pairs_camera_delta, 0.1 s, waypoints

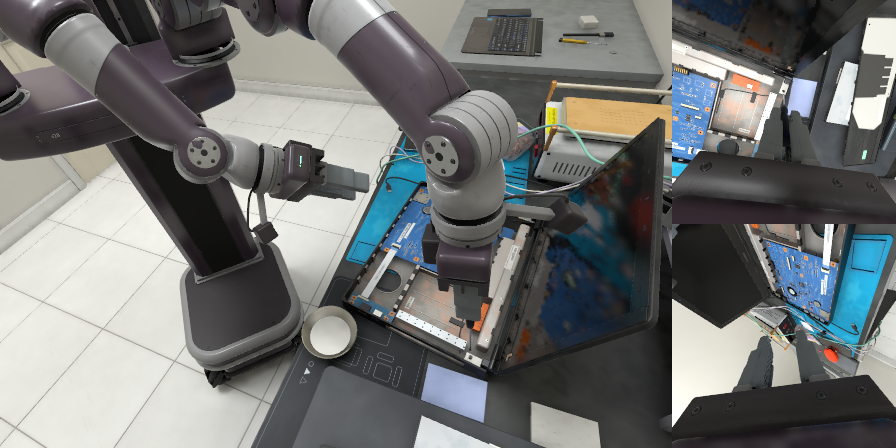R 29 -58 537, 89 12 43, -45 21 87, 31. L 165 99 429, 24 77 59, -38 63 -68, 11. Camera 1291, -10 -68 -73

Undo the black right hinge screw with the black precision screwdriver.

R: position x=+0 y=+0 z=+0 rotation rx=-0.4 ry=-0.2 rz=+0.1 | L: position x=+1 y=+5 z=+4 rotation rx=+1.5 ry=+4.4 rz=+3.2 grip=-11
